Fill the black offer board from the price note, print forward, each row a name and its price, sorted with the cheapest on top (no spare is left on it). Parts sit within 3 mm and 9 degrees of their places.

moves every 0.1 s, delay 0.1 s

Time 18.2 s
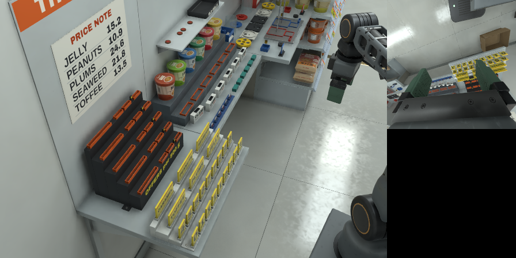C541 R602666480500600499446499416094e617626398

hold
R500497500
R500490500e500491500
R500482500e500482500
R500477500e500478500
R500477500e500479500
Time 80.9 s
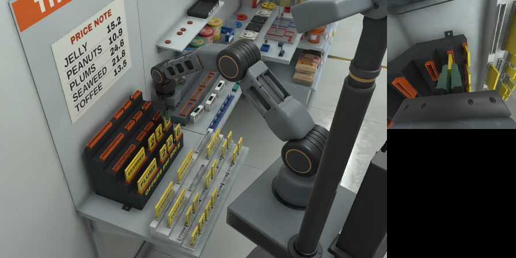C541 R472735535500600500592500460005e529644487

R500506500
R500504500
hold
hold
R500500500499501500510
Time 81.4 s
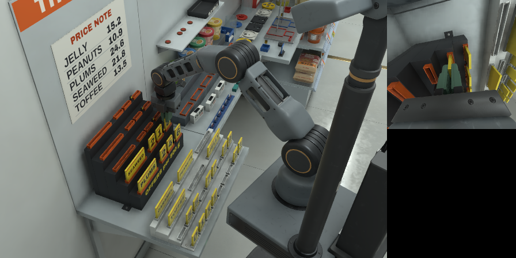C541 R472737535500600500592500460005e528645488

R500500500499501500508
R500500500500500500500
hold
hold
hold
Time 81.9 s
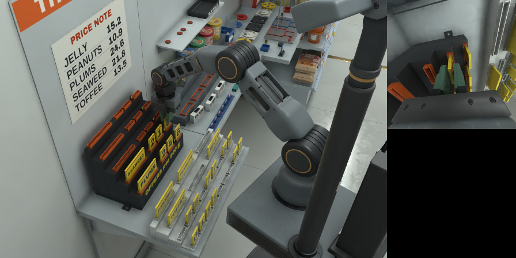C541 R472737535500600500592500460013e528645488

R501496500500500500507
R501486500
R504480499
R517488496
R530499492
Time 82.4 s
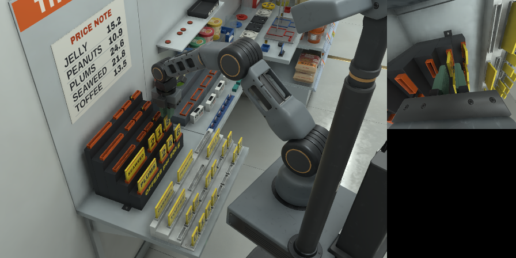C541 R474732535500600500592500460020e530643487

R538506490
R541509489
R542511489
R542512488
R541514489
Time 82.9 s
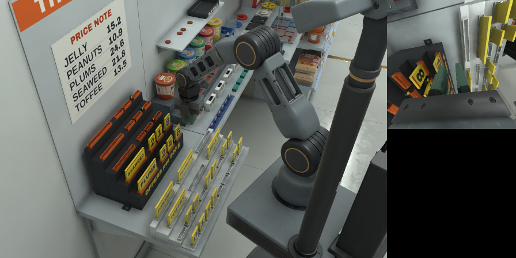C541 R496736530500600500592500460020e540632484

R540516489
R536519490
R529519492
R518519495
R509516497
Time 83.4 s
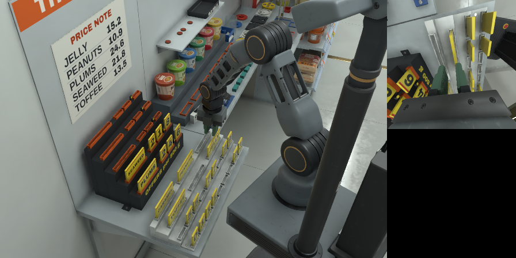C541 R515747525500600500592500460020e547629485

R504508499
hold
hold
hold
R499507501
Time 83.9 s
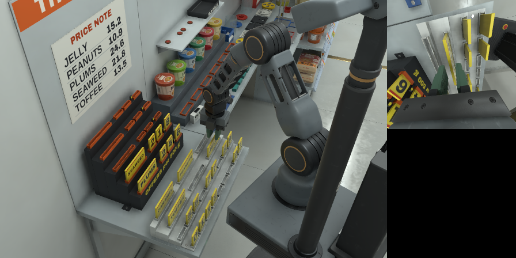C541 R516749524500600500592500460020e547630486

R499514501500500500493
R500515500
R500510500
R500505500
hold
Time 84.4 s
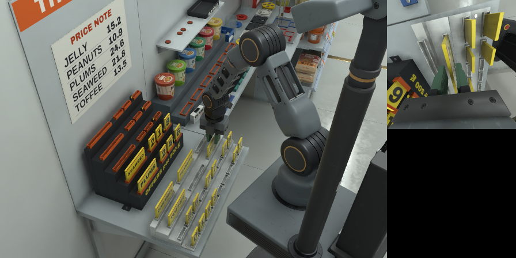C541 R516755525500600500592500460017e544633489

hold
R500500500500500500487
hold
hold
hold
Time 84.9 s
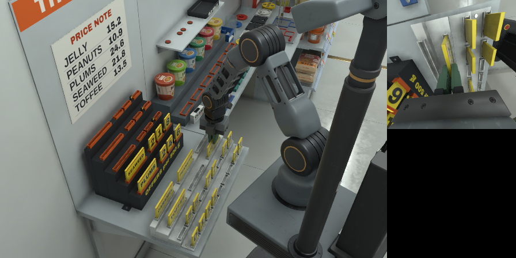C541 R516755525500600500592500460005e544633489

R500498500
R500488500
R499477500
R493469500
R486465500
R476464497
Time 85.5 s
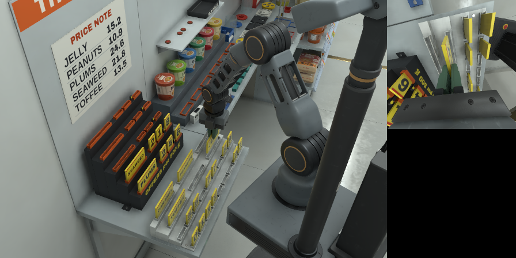C541 R515746525500600500592500460005e547629485

R469465493
R464469488
R461474484
R459480480
R458484478
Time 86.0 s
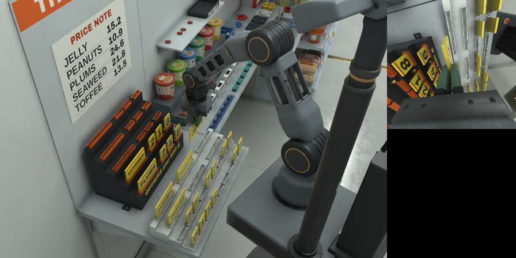C541 R498728519500600500592500460005e546624475

R458488477
R457490476
R457492476
R457493475
R457495475
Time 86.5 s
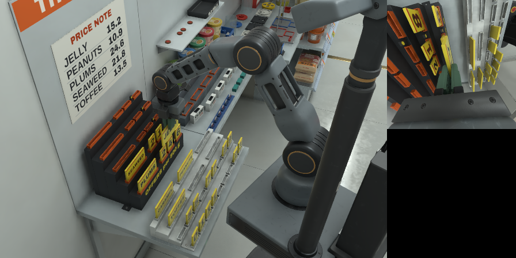C541 R473721504501600500592499460005e535628469

R457496475
R457497475
R458498475
R460502477
R464505479
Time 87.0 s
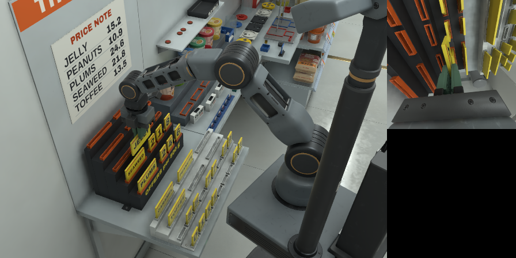C541 R452719491501600500592499460005e524636465

R474509485
R484510491
R493507497
hold
hold
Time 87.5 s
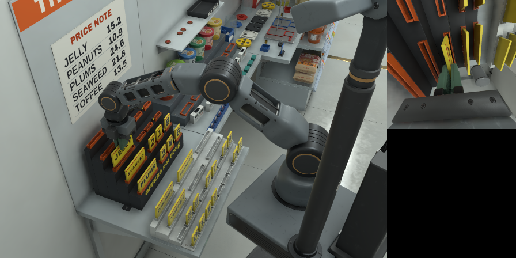C541 R439723484501600500592499460005e516644463

hold
R500500500
R500502500500499501500
R501505499
R501505499
R500505500
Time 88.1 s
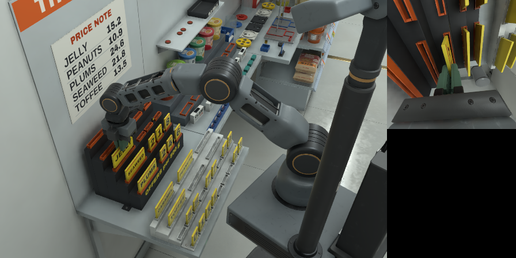C541 R440725483500600500592500461005e516644463

R500506500
R500506500
R500505500
R500503500
hold
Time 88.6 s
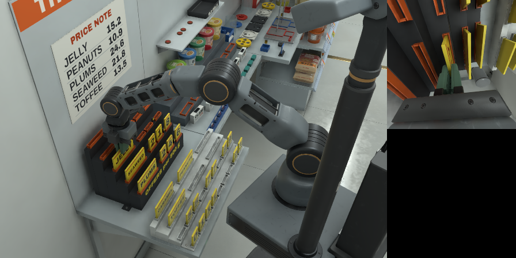C541 R439728483500600500592500461005e515645463

hold
R500501500500500500510
R500501500500500500508
hold
hold
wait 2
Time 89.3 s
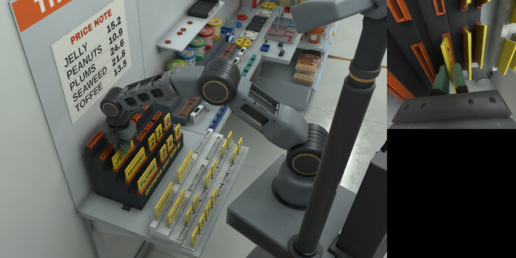C541 R439728483500600500592500461013e515646463

R500496501500500500507
R500485501
R505479499
R518487495
R531500491
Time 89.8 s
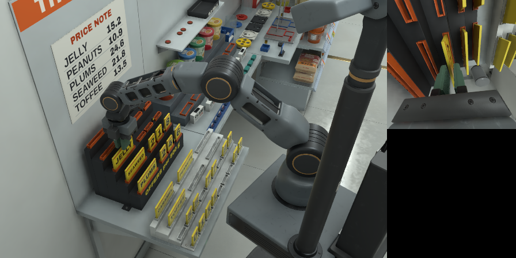C541 R441722483499600500592501461016e517643463

R539510489
R543516488
R544518488
R543519489
R543520489
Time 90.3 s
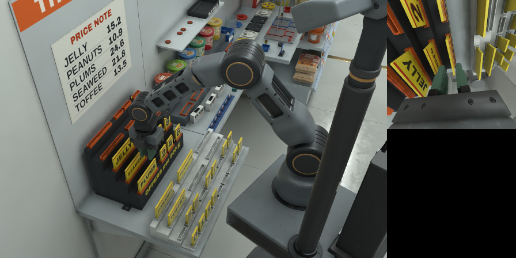C541 R464729477499600500592501461020e529630460

R543521489
R542521489
R542521489
R543521489
R542522489
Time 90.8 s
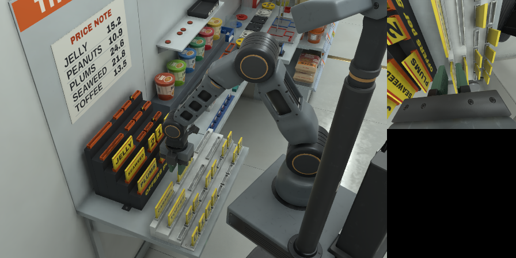C541 R487741472499600500592501460020e537624458

R541522489
R541522489499501499500
R539521490
R534519491500500500500
R524516493
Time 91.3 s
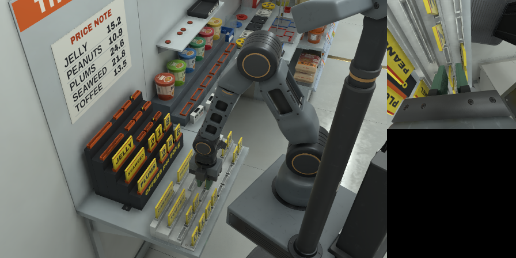C541 R510753467500600500591500460020e538623458

R516511495
R508506498
hold
hold
hold
hold
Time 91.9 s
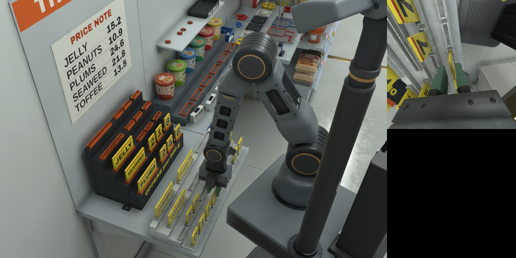C541 R516757465500600500592500460020e536625459

R500507500
R500513500500500500493
R500514500
R500510500
R500505500
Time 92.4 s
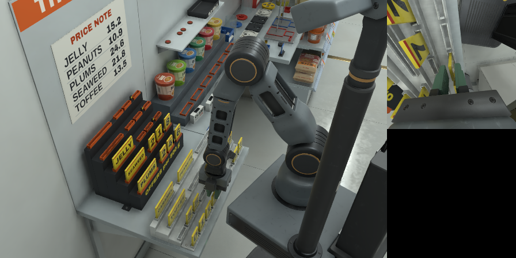C541 R516762465500600500592500460013e531628461

R500502500
hold
R500500500500500500487
hold
hold
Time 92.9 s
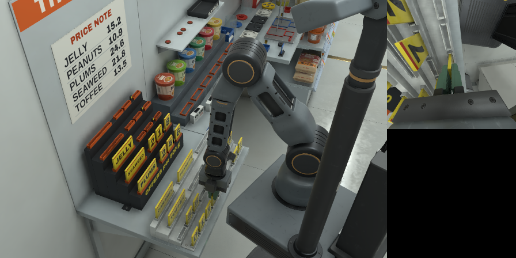C541 R515763465500600500592500460005e530630461

hold
R500498500
R500488500
R499477501
R493469505
R484466510
